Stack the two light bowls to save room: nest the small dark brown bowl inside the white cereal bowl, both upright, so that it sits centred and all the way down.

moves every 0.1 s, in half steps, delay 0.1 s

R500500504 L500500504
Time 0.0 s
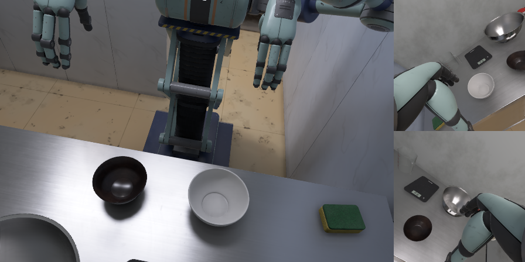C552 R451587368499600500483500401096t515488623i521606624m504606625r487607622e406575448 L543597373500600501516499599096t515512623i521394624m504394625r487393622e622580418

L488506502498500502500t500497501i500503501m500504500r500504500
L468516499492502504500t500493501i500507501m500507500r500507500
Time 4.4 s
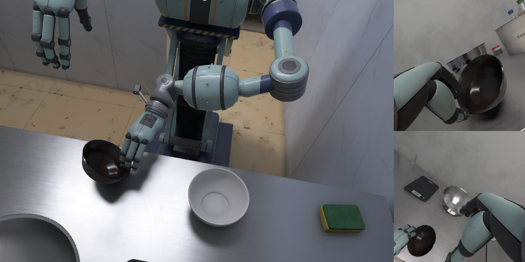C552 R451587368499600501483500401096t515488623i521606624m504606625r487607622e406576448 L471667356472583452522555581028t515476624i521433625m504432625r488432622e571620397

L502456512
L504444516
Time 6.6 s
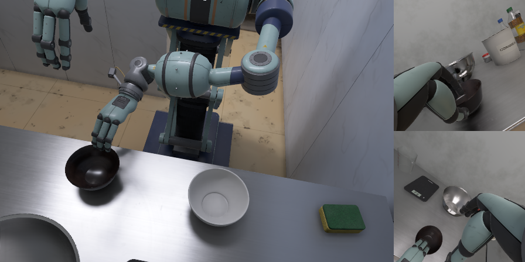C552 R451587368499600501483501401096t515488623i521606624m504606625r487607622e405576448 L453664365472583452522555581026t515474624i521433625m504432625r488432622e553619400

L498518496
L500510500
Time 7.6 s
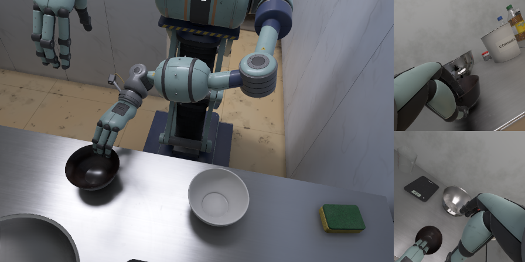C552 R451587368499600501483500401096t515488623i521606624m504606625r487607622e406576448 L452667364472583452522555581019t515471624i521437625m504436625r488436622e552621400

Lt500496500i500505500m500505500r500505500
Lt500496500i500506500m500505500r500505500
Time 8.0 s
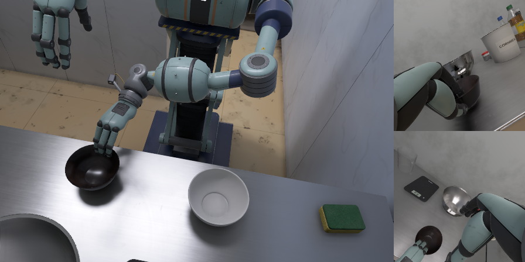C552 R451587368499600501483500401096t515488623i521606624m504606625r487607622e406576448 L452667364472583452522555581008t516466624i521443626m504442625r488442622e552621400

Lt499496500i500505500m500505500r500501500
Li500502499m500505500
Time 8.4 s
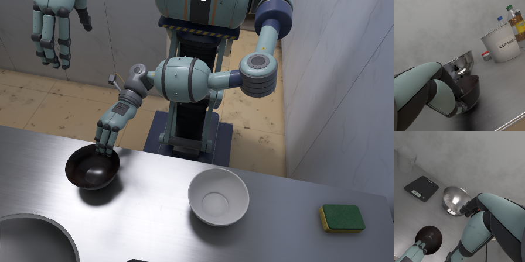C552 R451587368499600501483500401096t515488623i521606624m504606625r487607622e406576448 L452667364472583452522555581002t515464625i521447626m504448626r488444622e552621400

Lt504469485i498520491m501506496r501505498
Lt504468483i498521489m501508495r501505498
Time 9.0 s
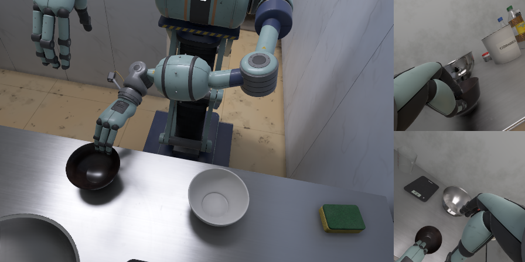C552 R451587368499600501483501401096t515488623i521606624m504606625r487607622e406576448 L452664364472583452522554581000t516460623i521447626m503448624r488446621e552620400

Re512504484 L502428504e506464498
L504418504e508456496
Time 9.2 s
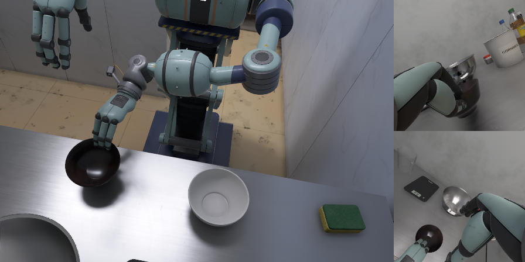C552 R451587368499600501483501401096t515488623i521606624m504606625r487607622e406576448 L453658364472583452522554581000t517460623i521446626m503449624r488446621e553617399

L512420500e516460498
Re512506486 L522436495e524470495
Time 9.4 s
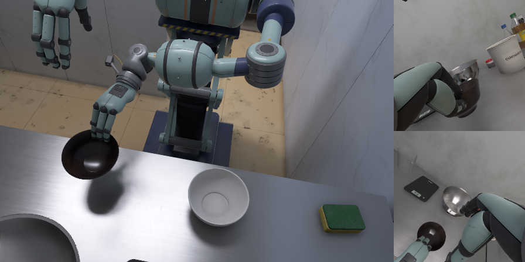C552 R451587368499600501483500401096t515488623i521606624m504606625r487607622e405575448 L453649364472583452522554581000t517460623i521446626m503449624r488446621e554612399

L526454493
L524460491t502470485i498524488
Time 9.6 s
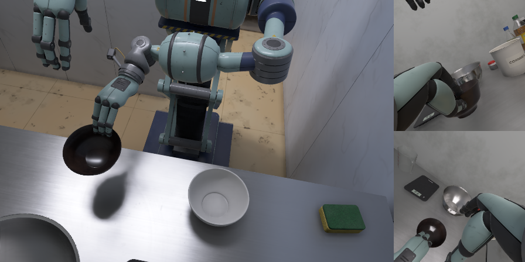C552 R451587368499600501483501401096t515488623i521606624m504606625r487607622e406576448 L456643363472583452522554581000t517460623i521446626m503449624r488446621e557608399

L516488498
L504492502
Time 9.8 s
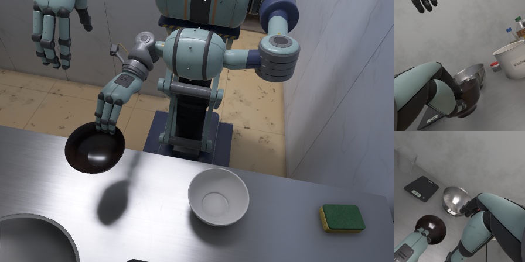C552 R451587368499600501483501401096t515488623i521606624m504606625r487607622e406575448 L458640362472583452522554581000t516460623i521446626m503449624r488446621e559606398

L500496504498500500500
hold
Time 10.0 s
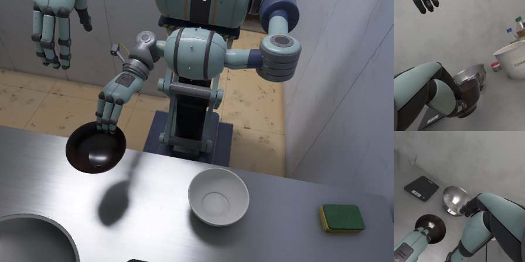C552 R451587368499600501483501401096t515488623i521606624m504606625r487607622e405575448 L458640362472583452522554581000t516460623i520446626m503449624r488446621e560605398

hold
hold
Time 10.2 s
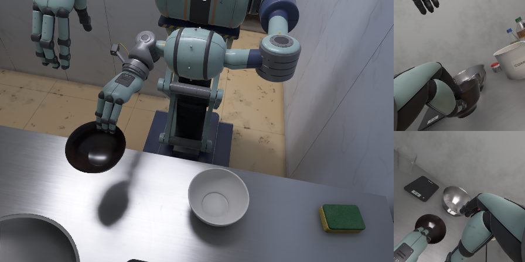C552 R451587368499600501483501401096t515488623i521606624m504606625r487607622e405575448 L458640362472583452522555581000t516460623i520446626m503449624r488446621e560605398

hold
Lt501470485i498525488m502507497
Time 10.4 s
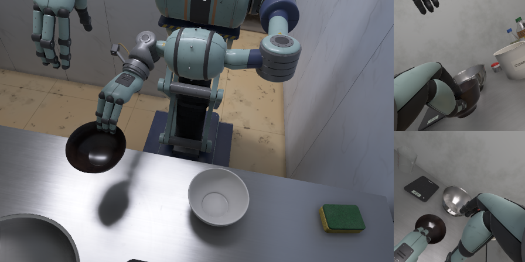C552 R451587368499600501483500401096t515488623i521606624m504606625r487607622e406575448 L458640362472583452522555581000t516460623i520446626m503449624r488446621e560605398

L500500504
hold
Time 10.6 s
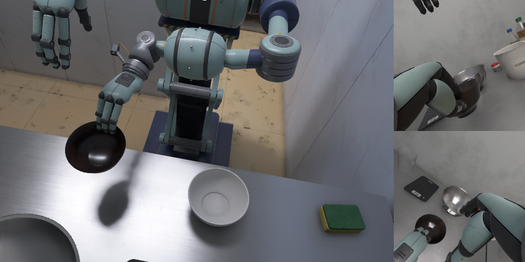C552 R451587368499600501483500401096t515488623i521606624m504606625r487607622e406575448 L458640362472583452522555581000t516461623i521447626m504449624r488446621e560605398

L502498504
Li497524488m500506497
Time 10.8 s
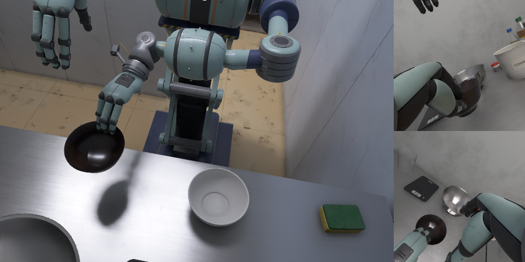C552 R451587368499600501483500401096t515488623i521606624m504606625r487607622e406575448 L458640362472583452522555581000t516461624i522447626m505449624r488445621e560606398

hold
L510494502
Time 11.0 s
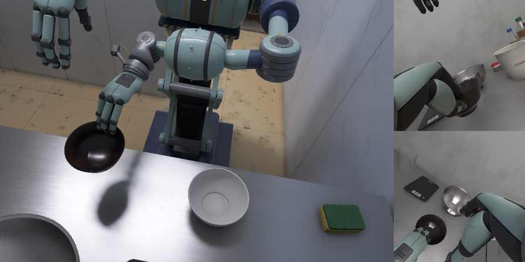C552 R451587368499600501483500401096t515488623i521606624m504606625r487607622e406575448 L458640362472583452522555581000t516461624i522447626m505449624r488445621e560606398

L528488497500500500500
L550484493502500500500e546492495
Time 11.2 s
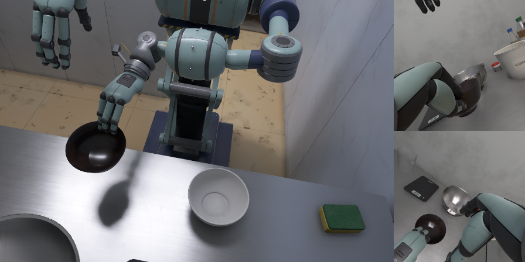C552 R451587368499600501483500401096t515488623i521606624m504606625r487607622e406575448 L460640361472583452522555581000t516461624i521447626m505449624r488445621e561605398

L570480490504498500500
L586480486
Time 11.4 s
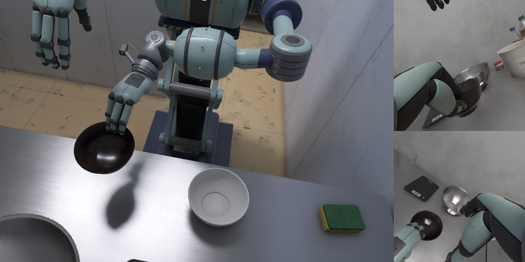C552 R451587368499600501483501401096t515488623i521606624m504606625r487607622e406575448 L466638360472583452522554581000t516461624i521447626m505449624r488445622e566604397

L596484484504498498500e590496502
L602488483504498498500e596494507
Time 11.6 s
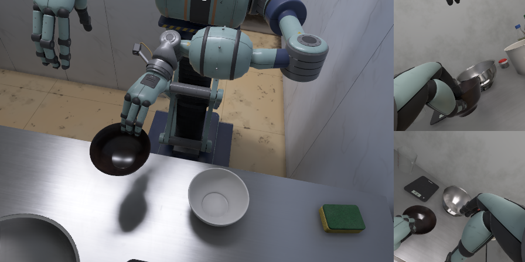C552 R451587368499600501483500401096t515488623i521606624m504606625r487607622e406575448 L476637358472584453521553582000t516461624i521447626m505449624r488445622e575603397

L602492483504498498500e594504512
L604494481504498498500e594506518
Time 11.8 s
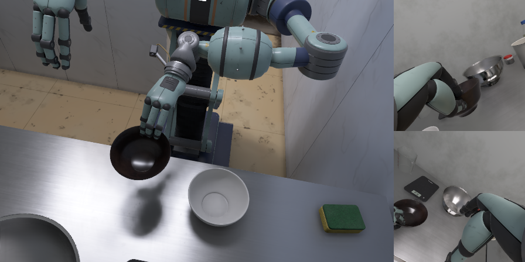C552 R451587368499600501483501401096t515488623i521606624m504606625r487607622e406576448 L487636356473585455521551583000t516461624i521447626m505449624r488445622e586601398

L604498481506496498500e589510522
L602500481e587512528
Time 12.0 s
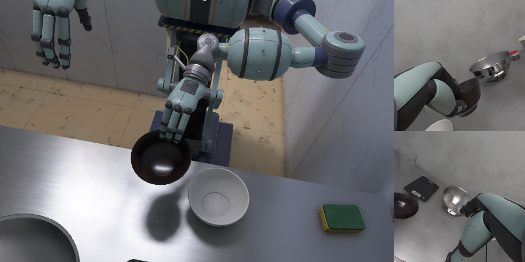C552 R451587368499600501483500401096t515488623i521606624m504606625r487607622e406575448 L498636353474586456521549585000t516461624i521447626m505449624r488445622e597601400

L602504481504498500500e587512534
L596510484506498500500e573512534
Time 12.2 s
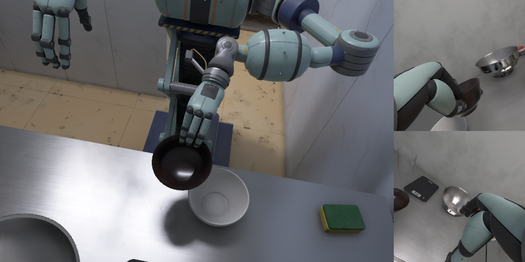C552 R451587368499600501483500401096t515488623i521606624m504606625r487607622e405575448 L509636351475587457520548586000t516461624i521447626m505449624r488445622e607602404

L584508486504498498500
L568510490502498498500
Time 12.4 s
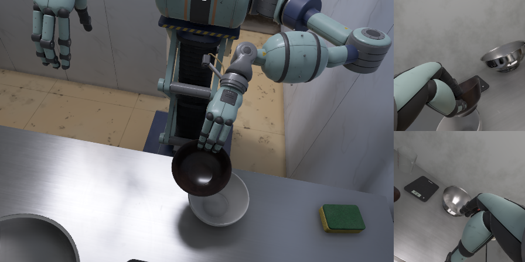C552 R451587368499600501483501401096t515488623i521606624m504606625r487607622e406575448 L520637349475588459519546587000t516461624i521447626m505449624r488445622e617603408

L550508493502498498500
L528504497
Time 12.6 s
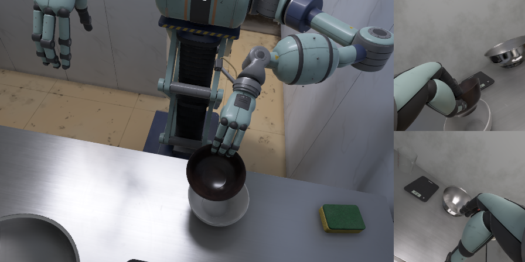C552 R451587368499600501483500401096t515488623i521606624m504606625r487607622e406575448 L527639348476588460519545587000t516461624i521447626m505449624r488445622e623604412

L512500500
hold
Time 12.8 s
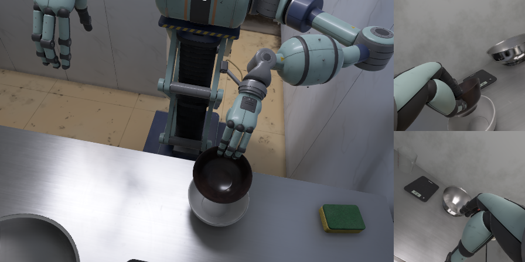C552 R451587368499600501483500401096t515488623i521606624m504606625r487607622e406575448 L529639347477589460519544588000t516461624i521447626m505449624r488445622e626604413

Lt500470485i497525487m499505497r500505498
hold
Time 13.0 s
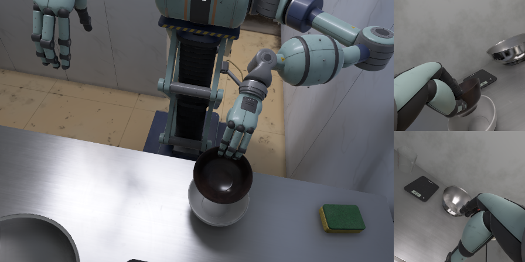C552 R451587368499600501483501401096t515488623i521606624m504606625r487607622e406575448 L529639347477589460519544588000t516461624i521447626m505449624r488445622e626605414

hold
hold
